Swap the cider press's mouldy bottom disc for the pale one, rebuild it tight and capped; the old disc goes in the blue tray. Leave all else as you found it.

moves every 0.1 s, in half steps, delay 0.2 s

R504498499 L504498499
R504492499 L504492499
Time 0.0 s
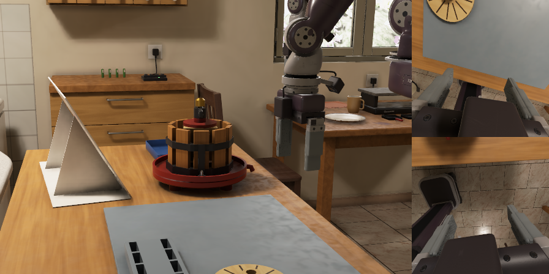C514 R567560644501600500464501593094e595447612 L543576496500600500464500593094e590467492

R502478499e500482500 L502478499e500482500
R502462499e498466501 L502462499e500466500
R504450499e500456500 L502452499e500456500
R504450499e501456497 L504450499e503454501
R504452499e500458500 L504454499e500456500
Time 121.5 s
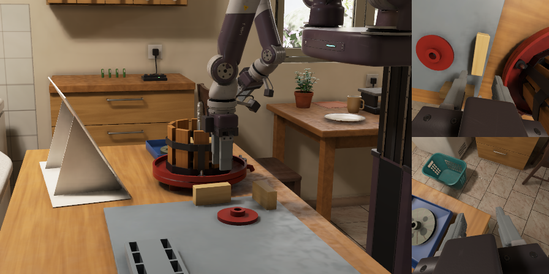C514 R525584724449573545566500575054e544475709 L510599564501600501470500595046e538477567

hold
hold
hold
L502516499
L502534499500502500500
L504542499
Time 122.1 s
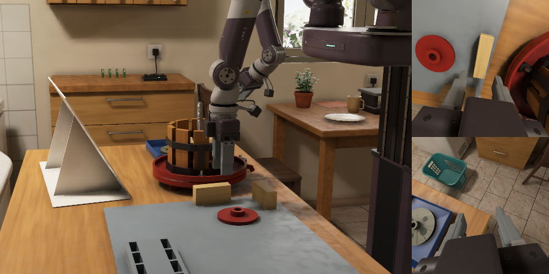C514 R525584724449573545566500575054e544475709 L510600563500600500469500595046e538479566

L502540499
L502536499
L502528499
L502514499
hold
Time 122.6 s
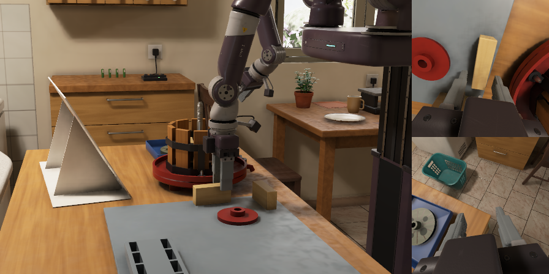C514 R525584724449573545566500575054e544475709 L510611563500600500469500595046e537489566

hold
L504498499500500500460
L503498497500500500460
L501498497500500500460
L500500500500500500490
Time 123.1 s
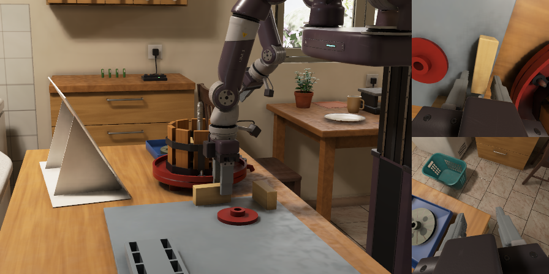C514 R525584724449573545566500575054e544475709 L510613563500600500469500595042e537491566

L502494499500500500490
L503470501500500500490
L500442506
L499420522500502500500
L496406537502504499500
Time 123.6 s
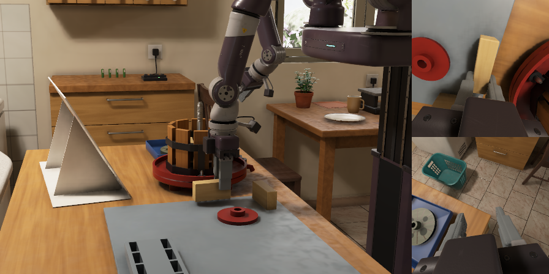C514 R525584724449573545566500575054e544475709 L510609563500600500469500595025e537489566

L495400546502506499500
L495400551
L495402553501504497500
L494406555501506497500
L493412562500508500500
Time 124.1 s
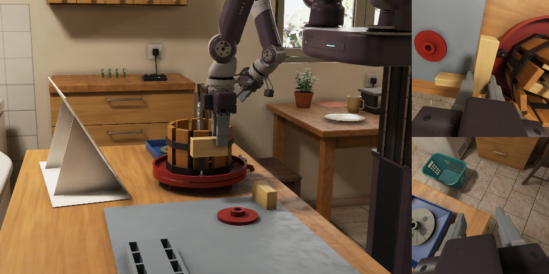C514 R525584724449573545566500575054e544475709 L508584574499600500473500596025e541467574

L491418571500510500500
L492424579501512497500
L488428585501514497500
L487434589502514499500
L489438589502514499500
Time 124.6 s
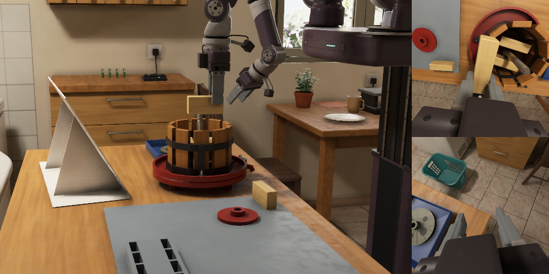C514 R525584724449573545566500575054e544475708 L506562593500600500481500598025e548450585

L490446584502512499500
L491462575500510500500
L495496553500506500500
L496532531503504501500
L498572513
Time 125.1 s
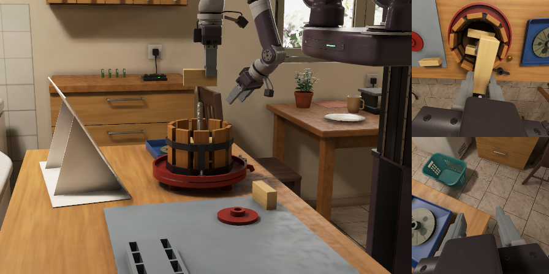C514 R525584724449573545566500575054e544475708 L503549616500600499492501600025e552446596

L501598504
L504608499
L504604499
L504586499
L504568499
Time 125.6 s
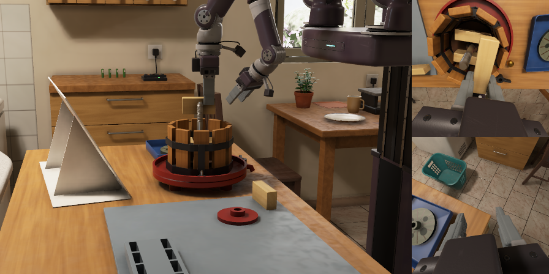C514 R525584724449573545566500575054e544474708 L502572619501600500493500600025e545460601

L504546499
L504530499
L501514497
hold
hold
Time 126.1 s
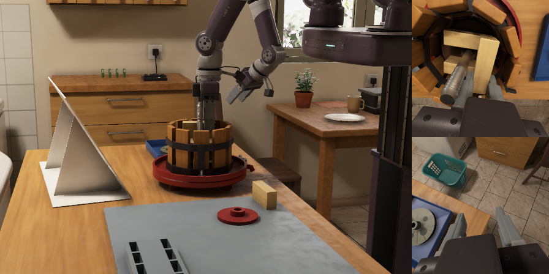C514 R525584724449573545566500575054e544474708 L502586619500600500493500600025e541473603

hold
L504500499500500500510
hold
hold
L501498497
L501482497
